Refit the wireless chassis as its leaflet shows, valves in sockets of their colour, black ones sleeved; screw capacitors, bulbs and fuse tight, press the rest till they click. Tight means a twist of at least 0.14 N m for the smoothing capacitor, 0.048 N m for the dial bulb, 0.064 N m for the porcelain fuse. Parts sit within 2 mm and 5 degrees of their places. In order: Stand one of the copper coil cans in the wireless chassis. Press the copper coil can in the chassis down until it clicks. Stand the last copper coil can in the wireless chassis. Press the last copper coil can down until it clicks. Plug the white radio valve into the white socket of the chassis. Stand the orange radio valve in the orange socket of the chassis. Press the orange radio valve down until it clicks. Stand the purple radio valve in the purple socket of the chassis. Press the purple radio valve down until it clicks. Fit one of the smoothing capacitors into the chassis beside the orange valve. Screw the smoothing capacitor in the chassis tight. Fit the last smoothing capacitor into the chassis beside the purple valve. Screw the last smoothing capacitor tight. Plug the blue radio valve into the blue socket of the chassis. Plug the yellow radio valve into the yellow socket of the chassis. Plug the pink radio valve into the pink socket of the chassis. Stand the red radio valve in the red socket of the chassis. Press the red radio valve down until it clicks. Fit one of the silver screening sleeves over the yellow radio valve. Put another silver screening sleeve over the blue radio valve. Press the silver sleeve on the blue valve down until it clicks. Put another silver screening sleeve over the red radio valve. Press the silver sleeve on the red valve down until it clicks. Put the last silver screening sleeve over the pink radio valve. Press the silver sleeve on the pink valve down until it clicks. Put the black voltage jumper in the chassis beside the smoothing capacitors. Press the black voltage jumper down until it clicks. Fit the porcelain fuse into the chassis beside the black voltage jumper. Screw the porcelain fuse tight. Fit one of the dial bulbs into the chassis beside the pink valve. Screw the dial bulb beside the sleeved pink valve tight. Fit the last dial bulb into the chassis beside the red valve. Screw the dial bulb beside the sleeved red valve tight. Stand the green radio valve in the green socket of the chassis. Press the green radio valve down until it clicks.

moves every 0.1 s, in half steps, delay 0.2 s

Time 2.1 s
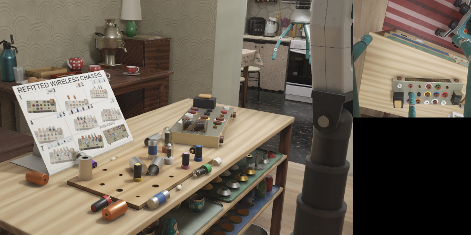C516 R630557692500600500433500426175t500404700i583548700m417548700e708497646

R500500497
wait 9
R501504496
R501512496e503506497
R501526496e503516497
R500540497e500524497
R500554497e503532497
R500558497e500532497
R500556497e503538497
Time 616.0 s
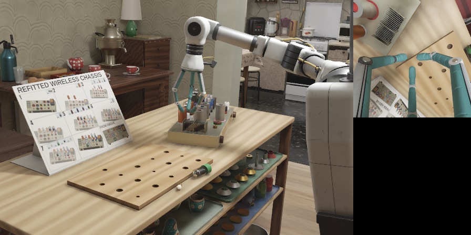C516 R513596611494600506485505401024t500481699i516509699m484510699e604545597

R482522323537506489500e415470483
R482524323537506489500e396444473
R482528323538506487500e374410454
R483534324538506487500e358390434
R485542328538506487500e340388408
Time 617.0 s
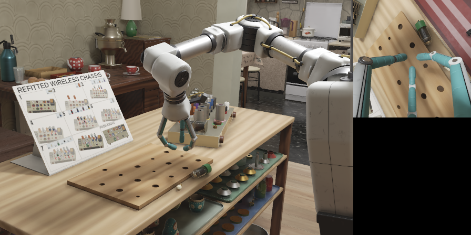C516 R507609545512583555482556419024t500481699i516509699m484510699e552525572

R495552407
R499544437504502499500e452424398
R500530464e474412419
Re490424446
hold
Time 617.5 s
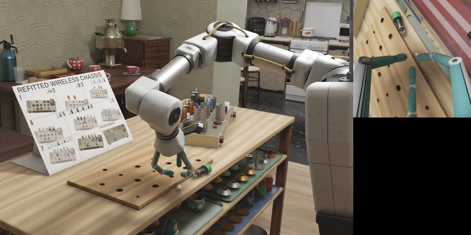C516 R506619528515577563483564425024t500481699i516509699m484510699e535523550

hold
hold
hold
R505516509500498500500t500499500i501501500m499500500
R508532519
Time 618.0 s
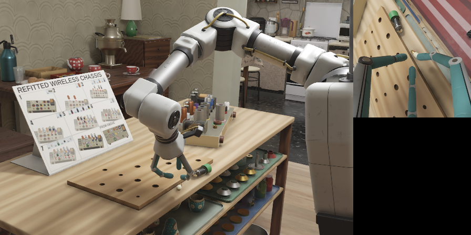C516 R506619527515577562482564425024t500481699i516509699m484510699e535520549

R511544530
R511544533500498500500
R508538527501496502500
R508530519501494502500
R507524509501486502500
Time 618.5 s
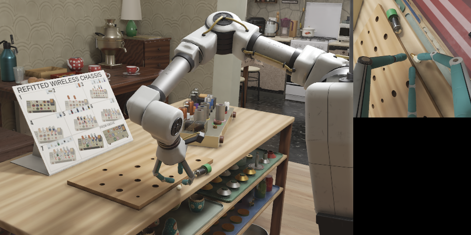C516 R507626533514577562483564425026t500480699i517510699m483510699e536524552

R508518504500476500500
R509516498500470500500
R509514498500466500500
R509514498500468500500
R509512498500468500500m499502501
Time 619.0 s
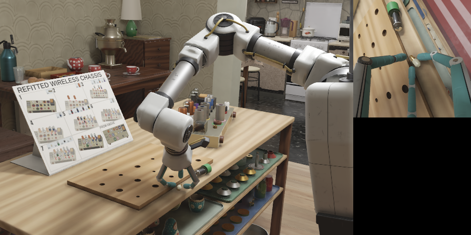C516 R508630534504577564495564423025t500480699i517510699m484508699e536524553

R509510498500470500500
R509508498500470500500
R508508497500472500500
R507508499500472500500
R507506499500472500500i501501501
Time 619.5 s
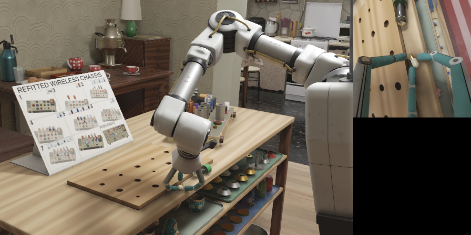C516 R509632534490577563511564424026t500480699i516509699m483509700e538522555

R507504499500470500500e513480510
R510504500502470499500
R508504501502472499500m500504500
R507504499500480500500i503503501
Rm500505500
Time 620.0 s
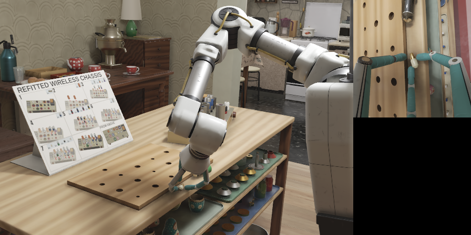C516 R509632534478577560526564428024t500480699i515508699m483508699e540519556

Ri504504502
Rm500505501
Ri505504502
Ri505505502
Rm500505501
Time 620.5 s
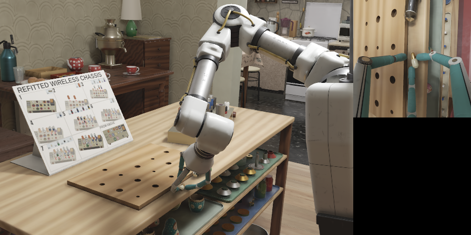C516 R509632534474577558529564429025t500480699i516508699m483509699e541518557

R500496497499502498500i505505502
R500482497498504497500i506506502
R499472496493512498500m499505501
R499466496486524498500m499501501
R496466495480536498500i497497499m499497500e538480531
R493464495475546497500
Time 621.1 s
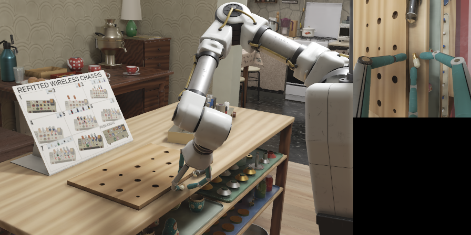C516 R510629534478579557526561425032t500480699i521514701m483514700e544516559

R492466493475550497500m500497499
R493466491476548496500i498498499
R495474491481542495500
R497482490486534496500
R500490490492524496500
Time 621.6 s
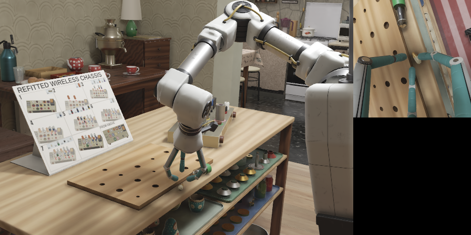C516 R509622533497588547501547412027t500480699i517510699m483510699e550515565

R501494492496514498500
hold
hold
hold
R496510498506506498500
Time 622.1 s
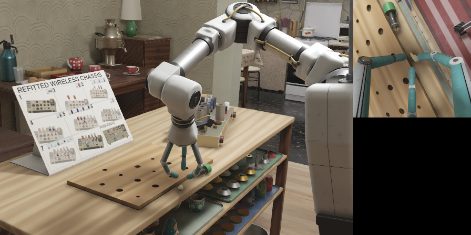C516 R510621531504590544492544410027t500480699i517510699m483510699e550516566

R492518496512512498500
R489526496518518496500
R489528496520520497500
R493532501520518497500
R495534507516514498500
R500534510
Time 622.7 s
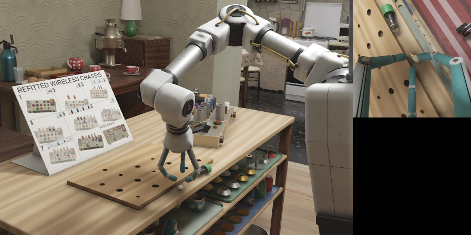C516 R509624532510586551485552416027t500480699i517510699m483510699e542519559

R503532513504500499500
R506526508501488502500
R507524502501476502500
R509520498500468500500
R509520498500466500500
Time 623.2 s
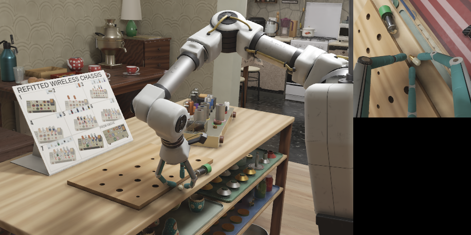C516 R509630534511583555484556419026t500480699i517510699m483509699e540522557

R509514498500468500500
R509508498500470500500
R509506498500470500500i501502501e512478506
R507504499500470500500m501503501e513480507
R507504499500470500500i503503502m501505501
